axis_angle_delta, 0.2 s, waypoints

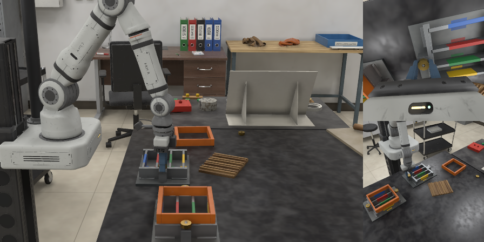R 440 -105 67, 0 0 -100, 9 100 0, 27. Base. Camera 543 -1612 719, -3 95 -31, 100 3 1

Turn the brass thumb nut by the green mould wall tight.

position: 0.0 -0.1 0.0; gripper: 4.2
base: 0.0 0.0 0.0
